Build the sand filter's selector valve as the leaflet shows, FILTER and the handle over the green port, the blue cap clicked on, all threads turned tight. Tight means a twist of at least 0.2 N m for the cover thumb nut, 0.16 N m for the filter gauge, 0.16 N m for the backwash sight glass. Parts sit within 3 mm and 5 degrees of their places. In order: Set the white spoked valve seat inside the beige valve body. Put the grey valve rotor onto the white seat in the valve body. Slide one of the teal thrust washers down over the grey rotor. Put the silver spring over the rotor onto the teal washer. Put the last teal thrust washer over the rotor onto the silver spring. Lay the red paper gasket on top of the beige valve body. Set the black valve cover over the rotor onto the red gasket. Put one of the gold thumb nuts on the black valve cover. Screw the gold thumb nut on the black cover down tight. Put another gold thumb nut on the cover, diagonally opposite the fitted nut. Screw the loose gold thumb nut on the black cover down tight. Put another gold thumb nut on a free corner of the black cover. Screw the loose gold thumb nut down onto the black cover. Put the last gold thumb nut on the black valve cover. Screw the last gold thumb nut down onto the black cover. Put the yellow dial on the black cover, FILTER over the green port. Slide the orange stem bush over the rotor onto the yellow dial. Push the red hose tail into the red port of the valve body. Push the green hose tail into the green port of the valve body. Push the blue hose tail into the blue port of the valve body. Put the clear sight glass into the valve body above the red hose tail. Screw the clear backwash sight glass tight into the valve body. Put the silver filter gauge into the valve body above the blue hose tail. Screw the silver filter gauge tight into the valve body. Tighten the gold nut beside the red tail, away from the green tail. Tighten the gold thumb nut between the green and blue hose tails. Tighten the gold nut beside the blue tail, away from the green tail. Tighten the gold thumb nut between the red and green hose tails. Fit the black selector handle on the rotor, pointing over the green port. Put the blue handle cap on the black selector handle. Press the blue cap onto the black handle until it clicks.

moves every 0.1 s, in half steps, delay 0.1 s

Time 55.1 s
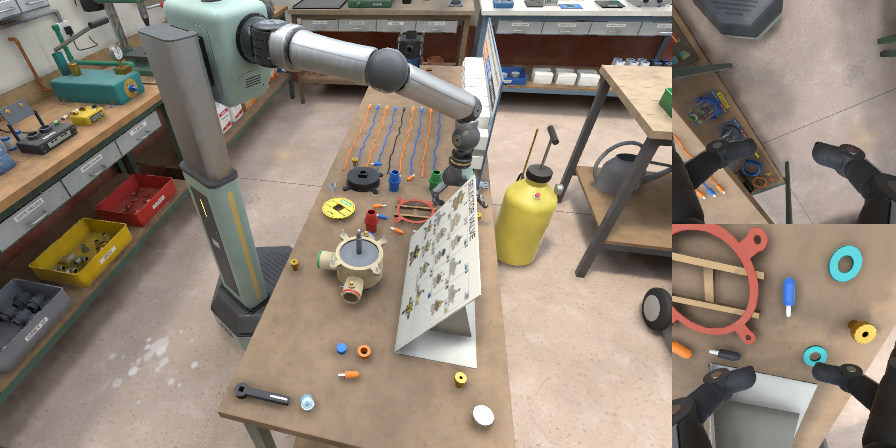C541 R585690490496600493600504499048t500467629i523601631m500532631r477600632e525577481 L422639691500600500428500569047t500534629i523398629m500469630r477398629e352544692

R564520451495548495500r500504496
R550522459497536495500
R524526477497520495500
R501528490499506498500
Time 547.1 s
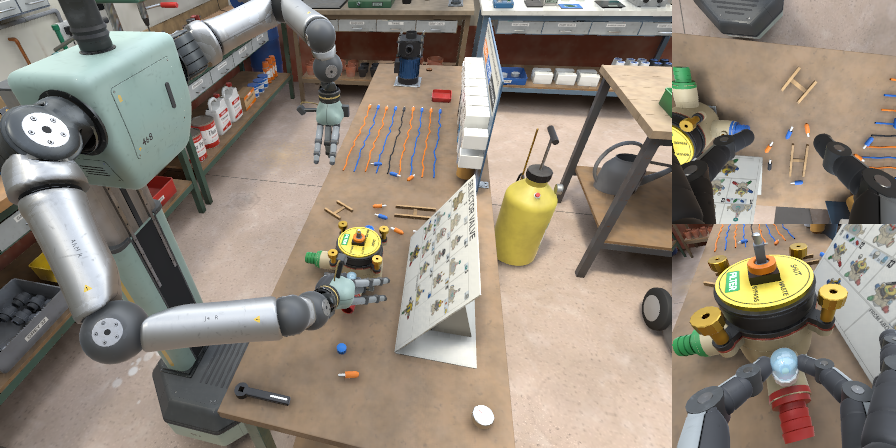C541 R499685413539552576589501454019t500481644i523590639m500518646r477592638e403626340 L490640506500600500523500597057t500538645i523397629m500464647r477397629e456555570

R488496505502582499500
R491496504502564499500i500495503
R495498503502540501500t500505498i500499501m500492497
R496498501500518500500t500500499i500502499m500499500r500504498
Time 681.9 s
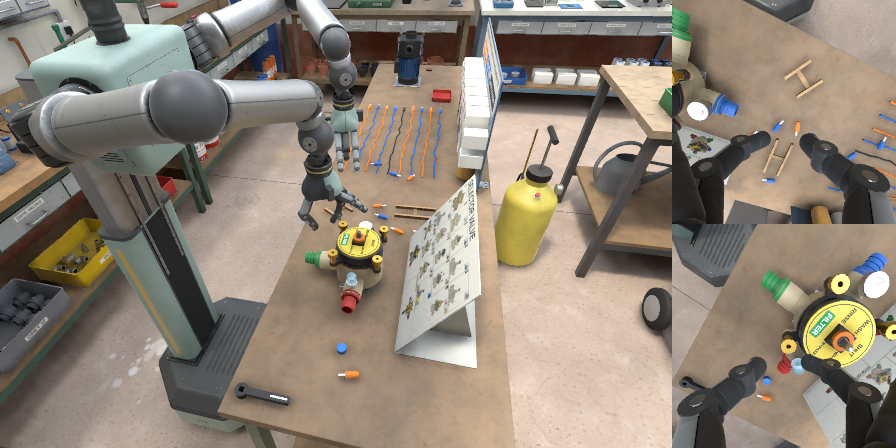C541 R483650430500600500588500548032t500474645i523602629m500524646r477602629e444548374 L500645501499600500487500599029t500525644i523399631m500478646r477400632e469547563

R455478410500460500500 L539526407498446499500
R454480407500460500500e438478430 L539526407498446499500
R456480408500462500500 L541526407499446498500
R456478406500460500500 L541526405499446498500
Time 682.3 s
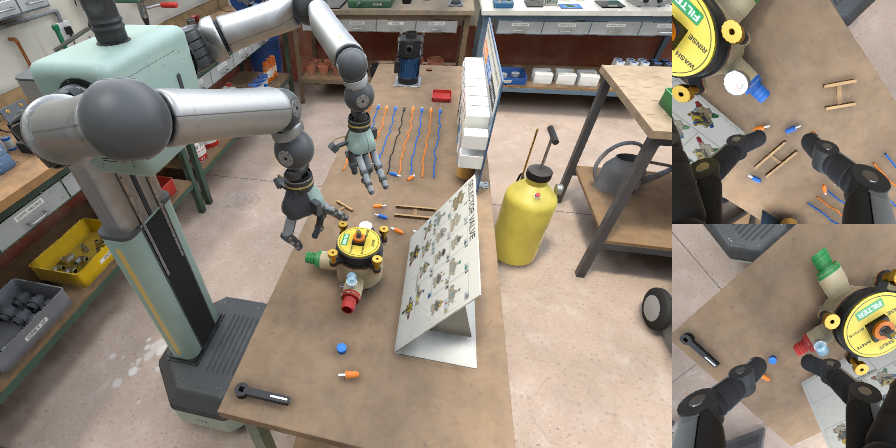C541 R474646410500600501569500572032t500474645i523602629m500524646r477602629e431544357 L509651481499600500448499585033t500526645i523399631m500475647r477399631e478553543

R456480408498460501500 L538526409499446498500
R457480410498462501500 L540528411499446498500e504536387
R459482419500466500500 L538528419501448498500
R464482431500470500500e437498463 L531530429499458498500
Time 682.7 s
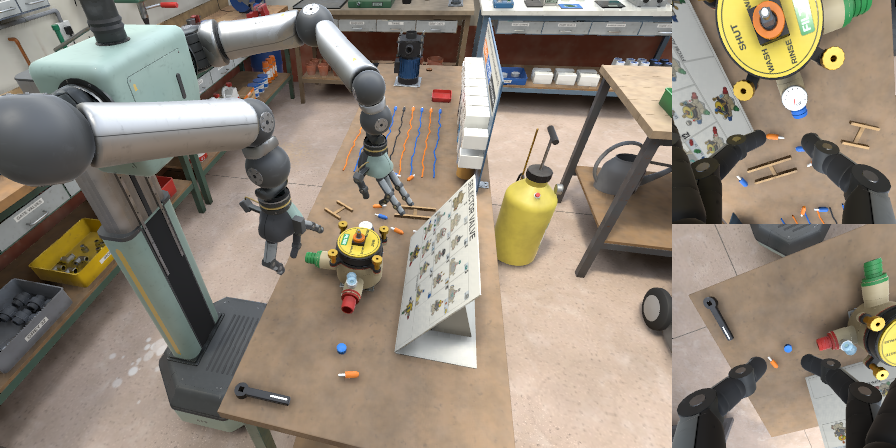C541 R465642390500600500545500589032t500474645i523602629m500524646r477602629e415542343 L518658461499600499418499557033t500526645i523399631m500475647r477399631e481561520

R473486445498474499500 L521532450499474498500
R479488460498480499500 L515534473498488499500
R483490469498486501500 L506534491498496499500
R489492480498490501500 L499524502
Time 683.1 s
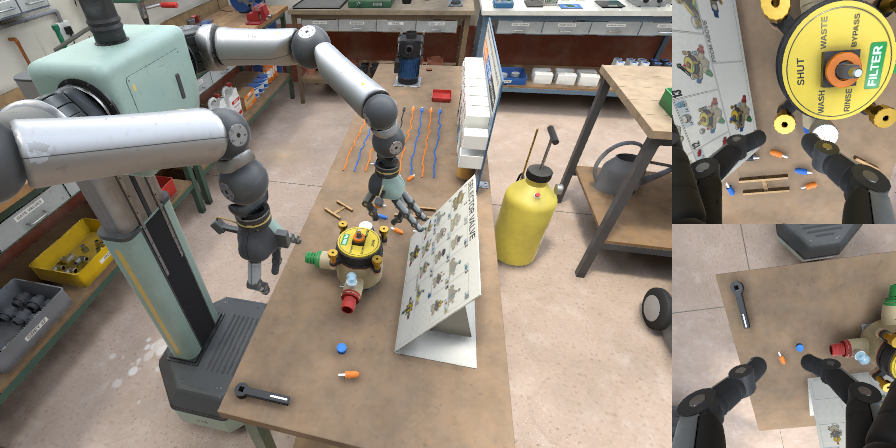C541 R459639376500600501527499596032t500474645i523602629m500524646r477602629e402543335 L524665449498600499407499538033t500526645i523399631m500475647r477399631e479569503

R494496492 L498512506
hold
hold
hold
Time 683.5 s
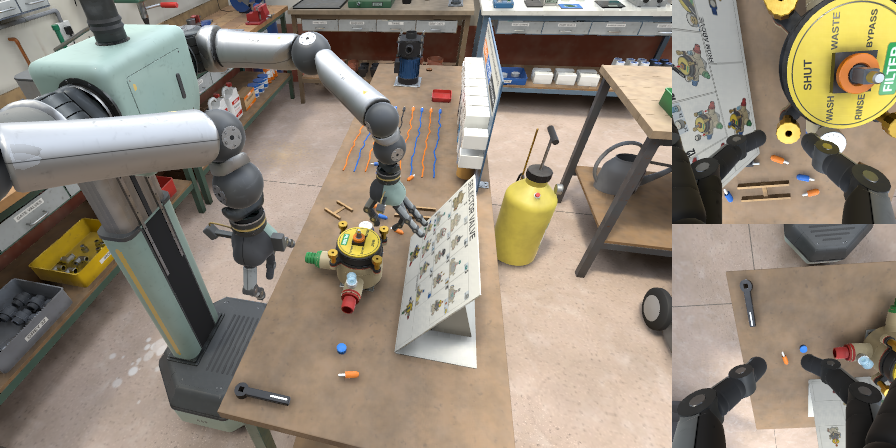C541 R458638373500600500523500597032t500474645i523602629m500524646r477602629e399543334 L524669448499600499407499537033t500526645i523399631m500475647r477399631e479571503

hold
R499498504
R500498506 L498498508
L497498510
R498496506 L498498508
hold
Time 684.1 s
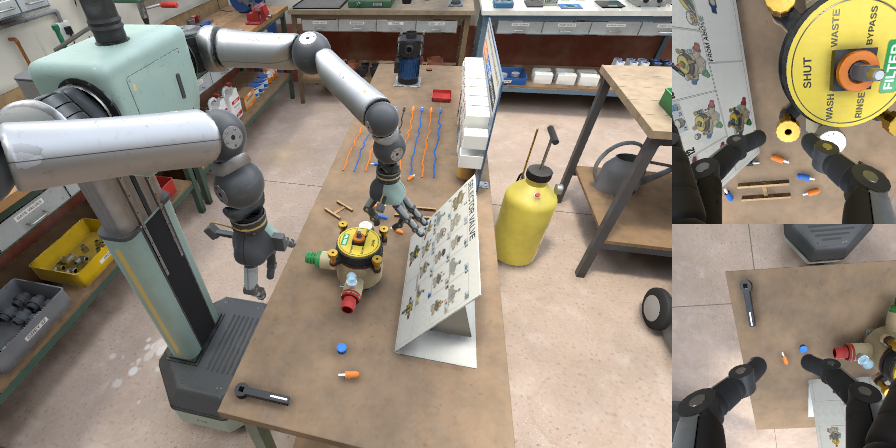C541 R458639373500600500523500597032t500474645i523602629m500524646r477602629e400543334 L524669449499600499407499537033t500526645i523399631m500475647r477399631e479571503

hold
hold
L492514500i500498498m500501500r500498498
L488526499t500495499i500499499m500509498r500499499
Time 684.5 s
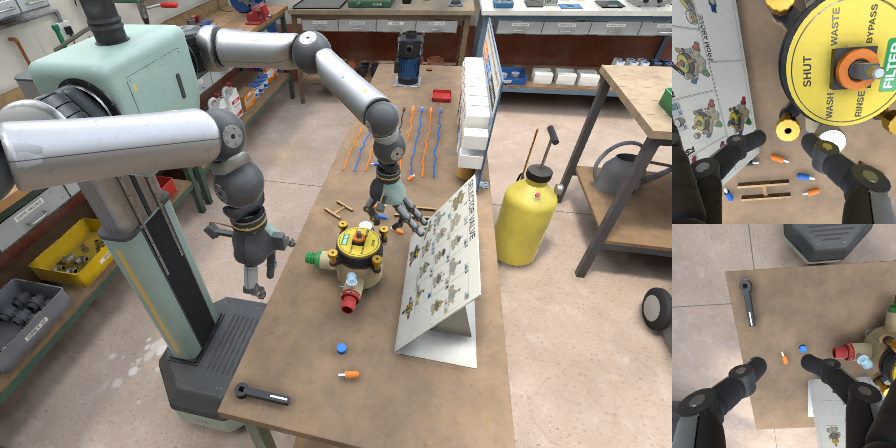C541 R458638374500600500523500597032t500474645i523602629m500524646r477602629e400543334 L524669449499600499407500537033t500526645i523399631m500475647r477399631e479571503

L489520501t500499500i500498498m500502500r500498498
L495506503t500496500m500504500
Lt500496501m500503501
Lm500504500
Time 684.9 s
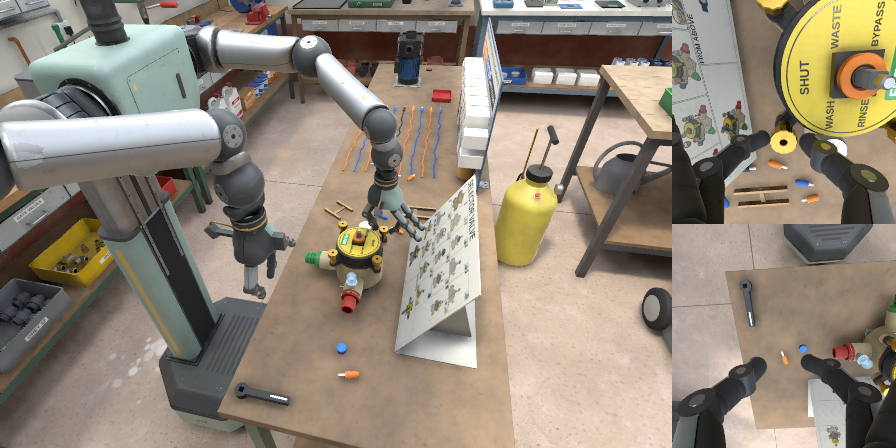C541 R458638374500600500523500597032t500474645i523602629m500524646r477602629e400543334 L523673449499600499407499537027t500524644i523400631m500479646r477400632e479573503

Lt500496500m500501500
Lt500493497i500498498m500513495r500498498
Lt500482492i500501501m500529486r500501501
L497498503498504499500t500473486i500504504m500541475r500504503
L497496503498520499500i500507505m500541475r500506505
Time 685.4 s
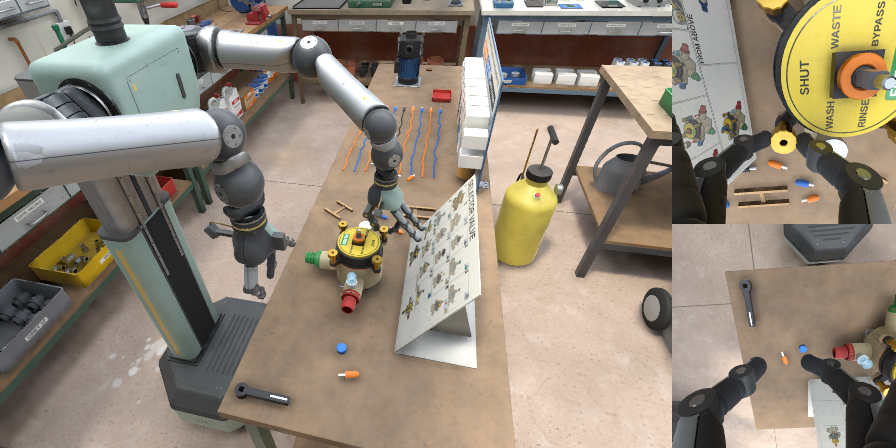C541 R458638374500600500523500597032t500474645i523602629m500524646r477602629e400543334 L523673449499600499407499538019t500519644i523401632m500482646r477401633e479573503

L497496503500538500500t500472486i500507506m500542474r500507505
L497496503500548500500i500507505r500507505
L497496503500546500500i500507504r500506504
L497496503500530500500i500507504r500506504
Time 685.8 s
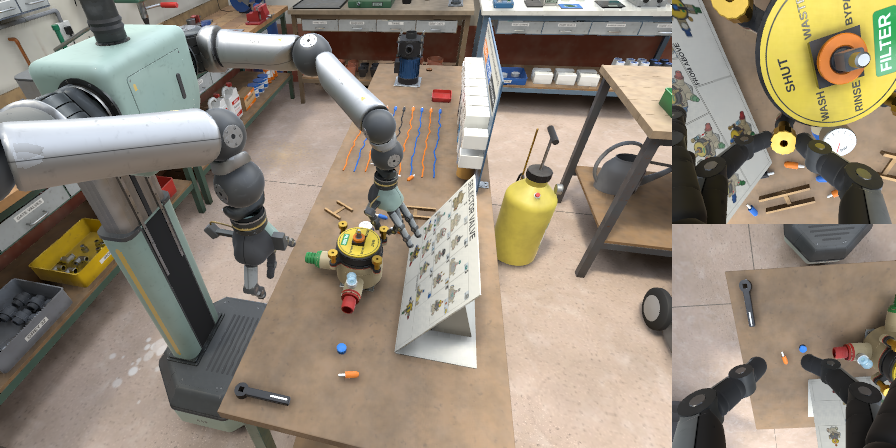C541 R458638374500600500523500597032t500474645i523602629m500524646r477602629e400543334 L523673449499600498422500562018t500519644i523409638m500483646r477409638e479572503

hold
Lt500473486i500507504m500541475r500505503
hold
hold
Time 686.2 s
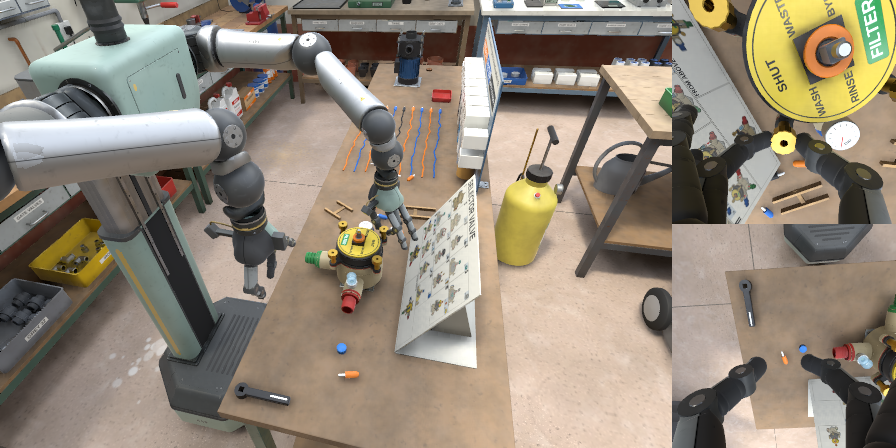C541 R458638374500600500523500597032t500474645i523602629m500524646r477602629e400543334 L523673449499600498427500568018t500519644i523416643m500483646r477414642e479571503

hold
Li500502501r500502501
L497494503
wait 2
L497494503500520500500
L497494503500542500500e497486487
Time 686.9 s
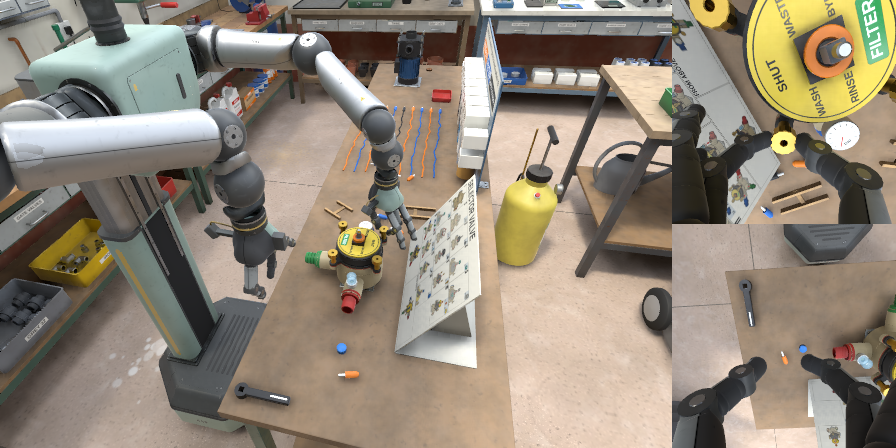C541 R458638374499600500523500597032t500474645i523602629m500524646r477602629e400543334 L523673449499600498428500570018t500519644i523420645m500483646r477417643e479571503

L497494503500550500500
L497494503500546500500
L497494503500528500500
hold
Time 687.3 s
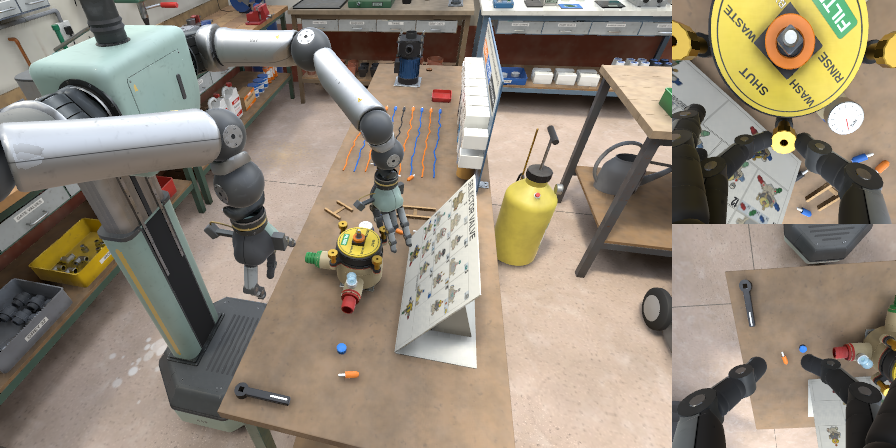C541 R458638373500600500523500597032t500474645i523602629m500524646r477602629e400543334 L523673449498600498455501589018t500519644i523420645m500483646r477417643e479569502

hold
L497494503500520500500
L497494503500540500500
L497496503500548500500
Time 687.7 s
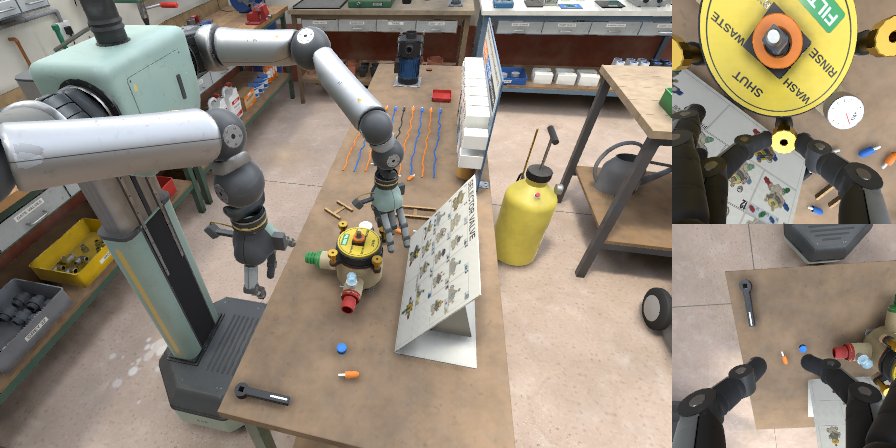C541 R458638374500600500523500597032t500474645i523602629m500524646r477602629e400543334 L523673449498600499465501594018t500519644i523420645m500483646r477417643e479568502

L495496503498544499500e497500495
L497494503498528499500
L497496503500512500500
hold
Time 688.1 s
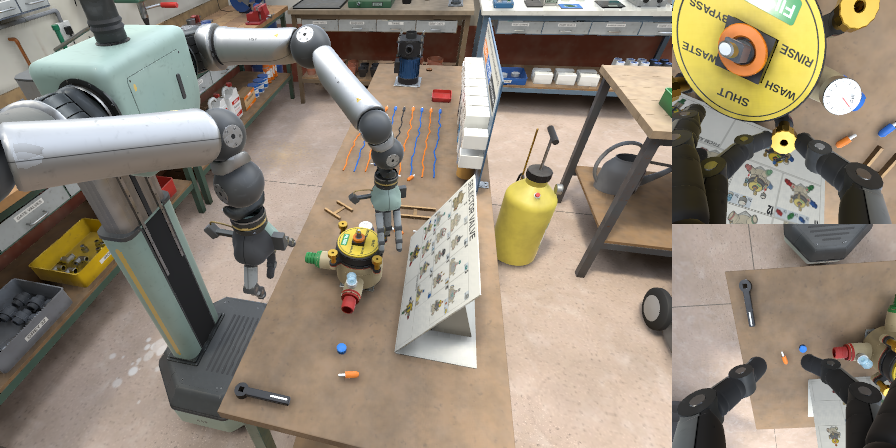C541 R458638374500600500523500597032t500474645i523602629m500524646r477602629e400543334 L523673449498600498489502599018t500519644i523420645m500483646r477417643e479567502

hold
L497494503500500500500t500486495m500523491
Lt500499500m500501500
L497494503500500500500t500501500m500499500
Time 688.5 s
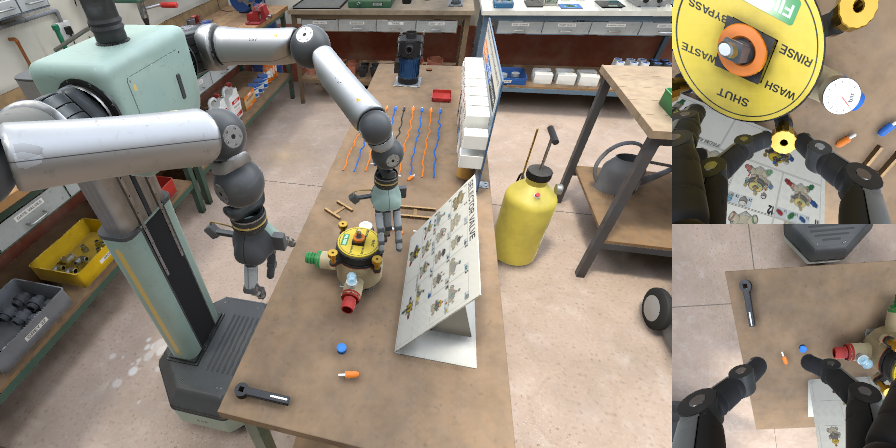C541 R458638374499600500523500597032t500474645i523602629m500524646r477602629e400543334 L523673449498600498489501599019t500519644i523420645m500482646r477417643e479567502

L497494503500498500500
L498494501t500500499
L498496501501498498500t500501499m500500499
L497496503t500503499m500498499
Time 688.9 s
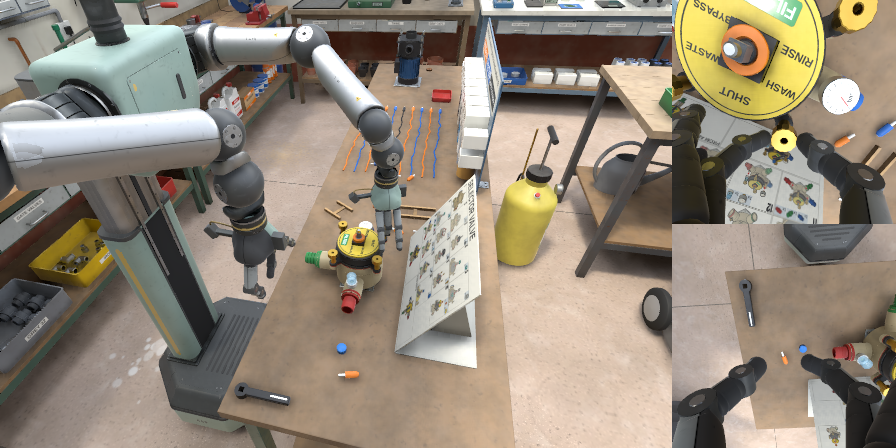C541 R458638374500600500523500597032t500474645i523602629m500524646r477602629e400543334 L523672449498600498488501599023t500521644i523420645m500480646r477417643e479566502

Lt500503500m500497500
hold
Li500490494m500497501r500491495
Lt500502501i500484490r500488492
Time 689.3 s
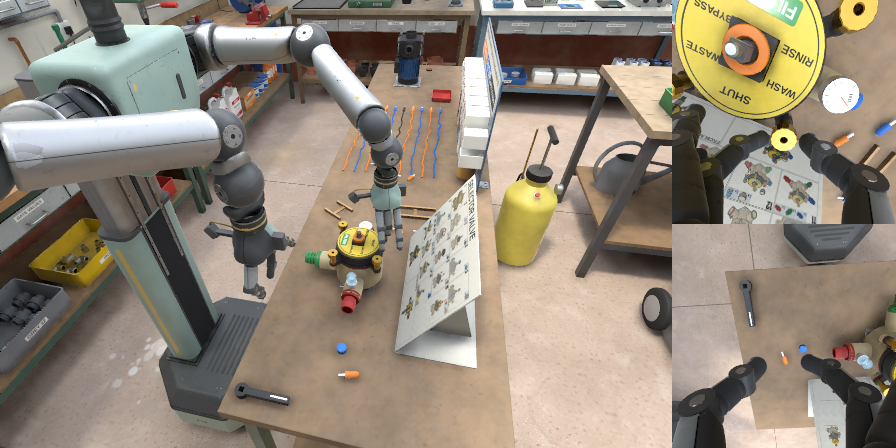C541 R458638374500600500523500597032t500474645i523602629m500524646r477602629e400543334 L523671449499600499487501599028t500524644i523420645m500478646r477417643e479566502

Li500483489
L498500501i500487491r500495496
L498502501i500491493m500499500r500495496
Lt500501500i500494495r500487490
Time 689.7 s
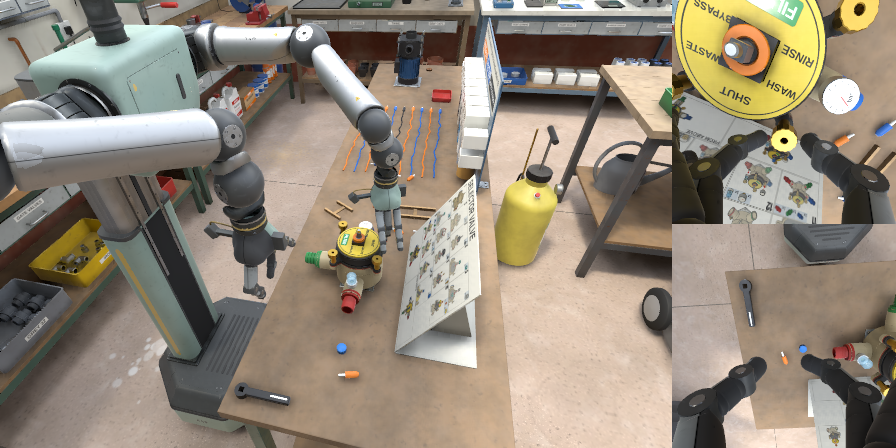C541 R458638374500600500523500597032t500474645i523602629m500524646r477602629e400543334 L523672449499600499487501599031t500525645i523403634m500476647r477409639e479566502

hold
hold
L499494504499462502500r500496496
L501490504499422502500i500499499r500497498
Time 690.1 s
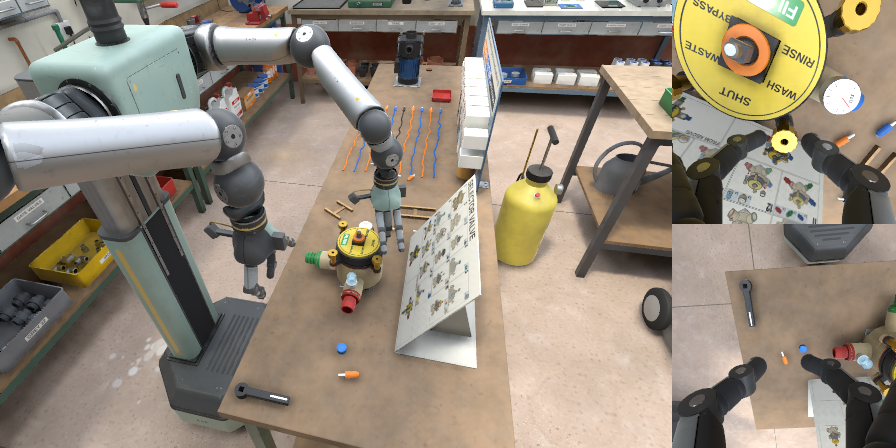C541 R458638374500600500523500597032t500474645i523602629m500524646r477602629e400543334 L523672449499600499484501599033t500526645i523398630m500476647r477399631e479567502

L500494506500408500500
L499496504500406500500
L497498503500406500500r500499499
L497498503500412500500t500499500m500501500
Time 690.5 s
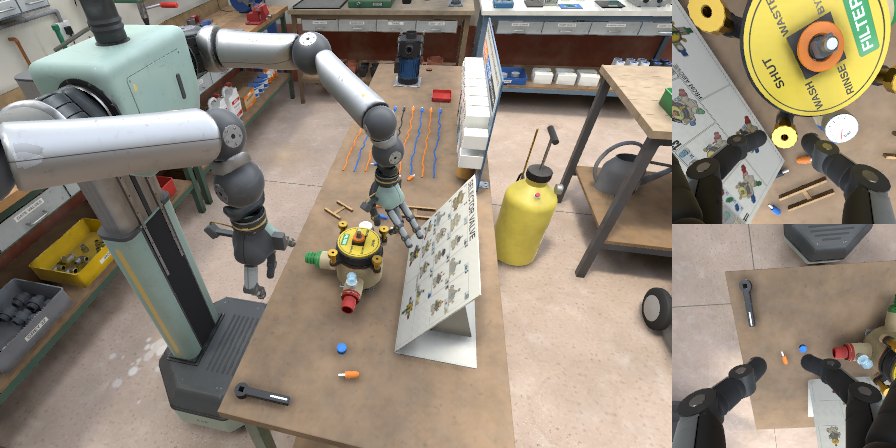C541 R458638374500600500523500597032t500474645i523602629m500524646r477602629e400543334 L523671449499600498425500566033t500526645i523398629m500476647r477398629e479571503

L497504503500446500500t500496499i500501501m500507498r500501501
L498508501500480500500t500499500i500499500m500502500r500500501
L496506501t500496500m500504500
Lt500496501m500503501
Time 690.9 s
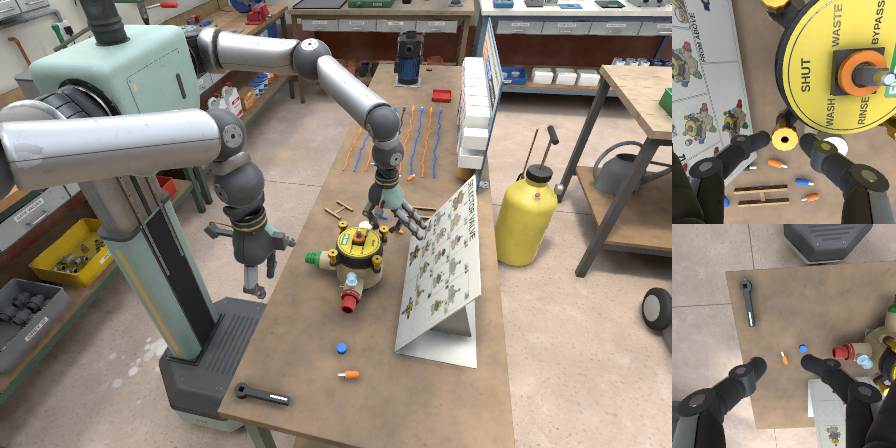C541 R458638374500600500523500597032t500474645i523602629m500524646r477602629e400543334 L523672449498600499407499537027t500524644i523397629m500479646r477397629e479575504

L497498503m500504500
Lt500496500m500504500r500499499
Lt500493498i500500499m500511496r500500499
Lt500482492i500502502m500527487r500502502
Lt500473486i500505504m500540476r500505504
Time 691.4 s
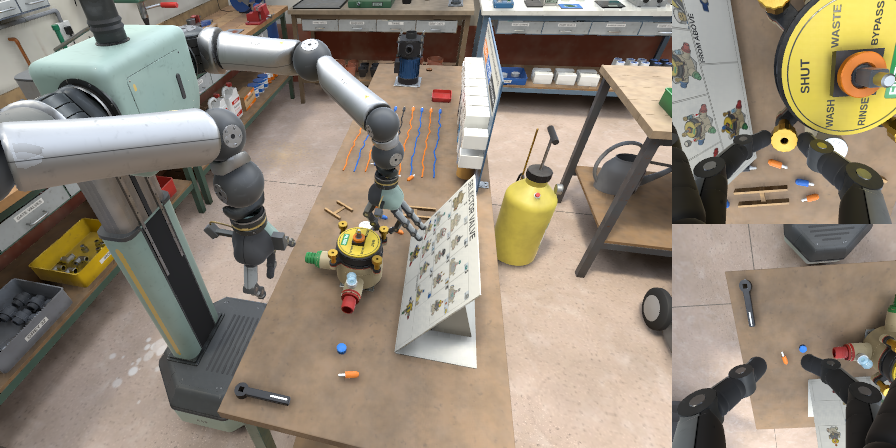C541 R458638374500600500523500597032t500474645i523602629m500524646r477602629e400543334 L523672449499600499407499537022t500521645i523399631m500481647r477399631e479575504

L497498503500504500500t500475488i500507505m500537479r500506505
L497496503498520499500t500475488i500507505m500537479r500507505e500490494
L497496503498538499500t500475488i500507505m500538478r500506505
L497498503500548500500i500507504r500505504
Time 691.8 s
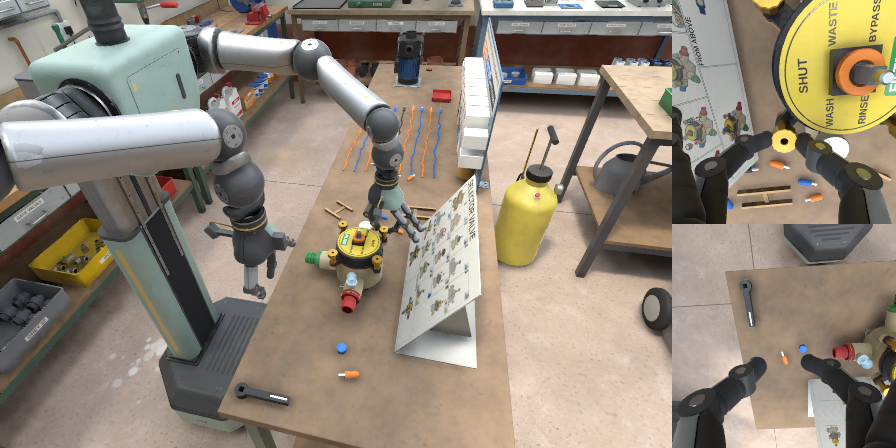C541 R458638374499600500523500597032t500474645i523602629m500524646r477602629e400542334 L523672449499600498410499543018t500519644i523406636m500483646r477405636e479575504

L498496501500546500500i500507504m500537479r500506504
R498498501 L498496501500530500500i500507504r500503502
Li500507504
Li500507504
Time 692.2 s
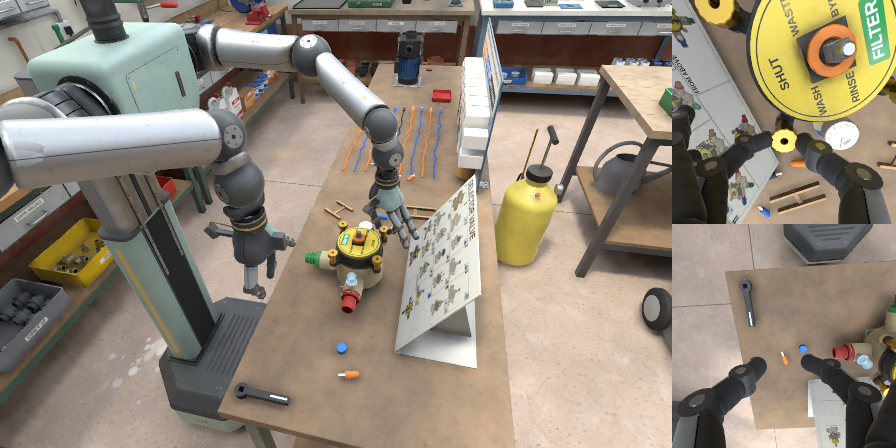C541 R458638374500600500523500597032t500474645i523602629m500524646r477602629e400542334 L523672449498600498426500567018t500519644i523414641m500483646r477414642e479573503

hold
L497498503500506500500
L497498503500522500500
L497496503500540500500
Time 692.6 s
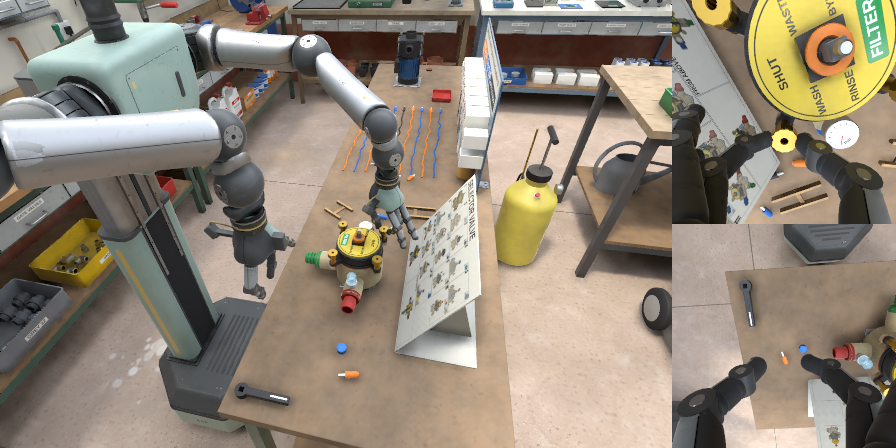C541 R458638374500600500523500597032t500474645i523602629m500524646r477602629e400542334 L523672449498600498427500568018t500519644i523420645m500483646r477414642e479573503

L497496503500550500500
L497498503500550500500
L497498503498532499500
hold
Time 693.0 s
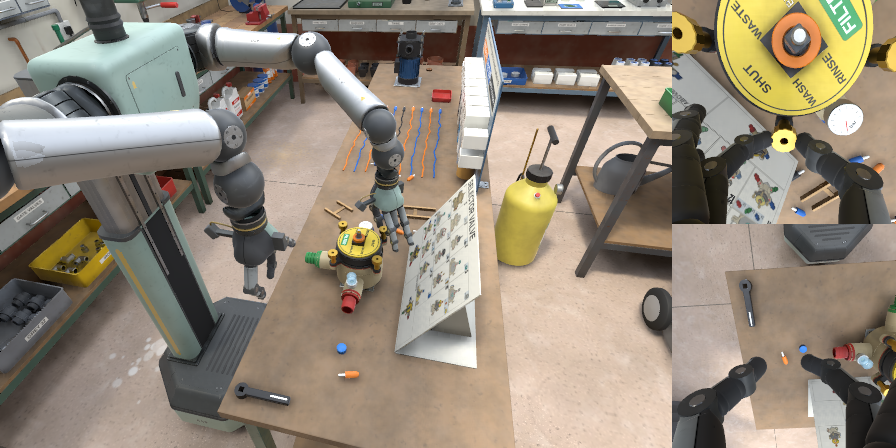C541 R458638374500600500523500597032t500474645i523602629m500524646r477602629e400542334 L523672449498600499452500588019t500519644i523421645m500483646r477414642e479571502

L497498503500504500500
hold
L497498503500506500500
L497498503500522500500
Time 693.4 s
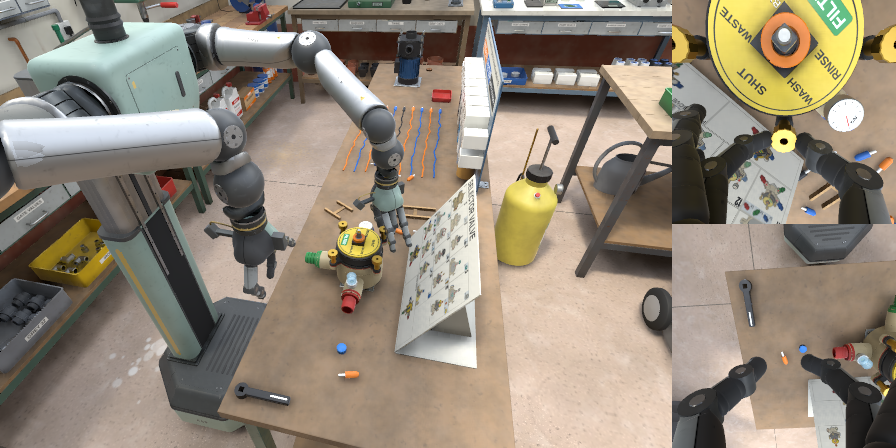C541 R458638374500600500523500597032t500474645i523602629m500524646r477602629e400542334 L523672449498600498455501589019t500519644i523421645m500482646r477414642e479570503

L497498503500540500500
L498498501500550500500
L492498500500548500500t500477489m500537479
L487498501500530500500t500478490m500535481
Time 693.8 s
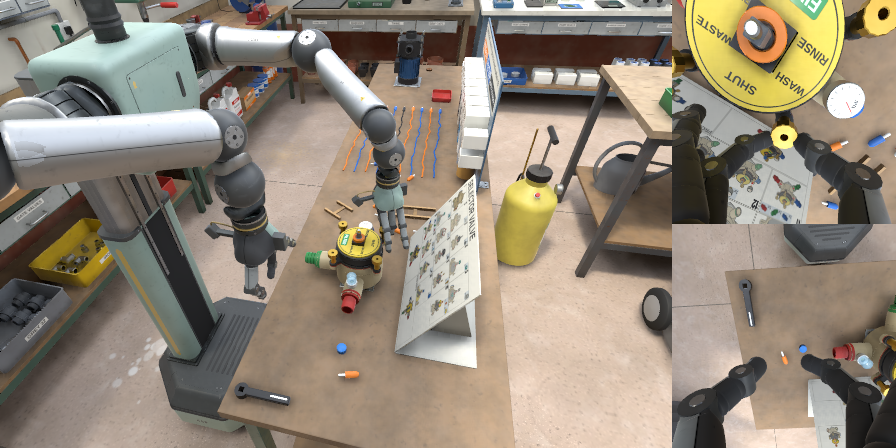C541 R458639374499600500523500597032t500474645i523602629m500524646r477602629e400542334 L524672449499600498477502597017t500518644i523421645m500483646r477414642e479569502

Lt500480491m500533482
hold
Lt500481491m500532483
Lt500485494m500525489
L487496501t500495498m500509497r500499500
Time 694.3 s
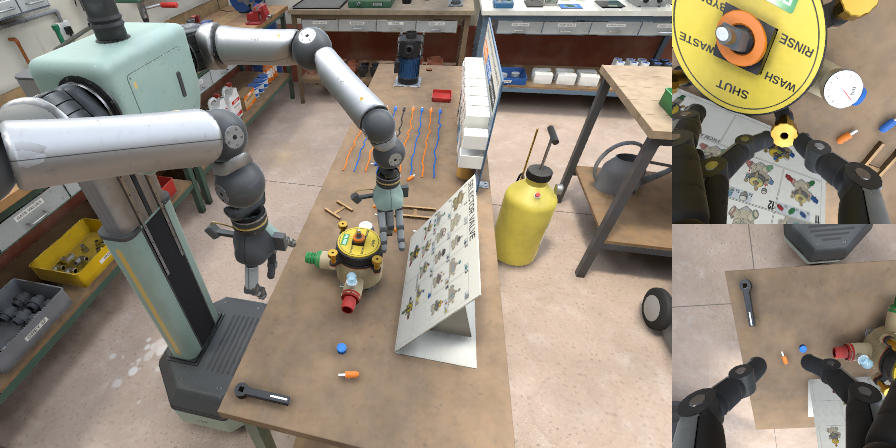C541 R458639374499600500523500597032t500474645i523602629m500524646r477602629e400542334 L524672449499600498489502599017t500518644i523421645m500483646r477414642e479568503

L487496501499500502500t500501500m500500501
L487496501m500500499
L489496501501498502500m500500499
L493496502t500500499r500501501
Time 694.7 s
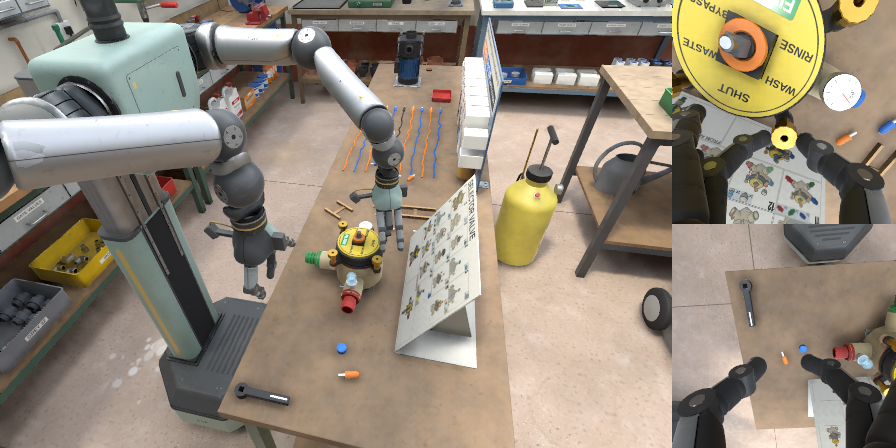C541 R458638374500600500523500597032t500474645i523602629m500524646r477602629e400542334 L523672449499600498489502599022t500521644i523421645m500480647r477414642e479568503

L495498503500498500500t500502500i500498499m500498500r500499500
L497498503t500505500i500491495m500495500r500494496
Lt500507501i500486492m500494500r500489492
Lt500505501i500483489m500496500r500491493
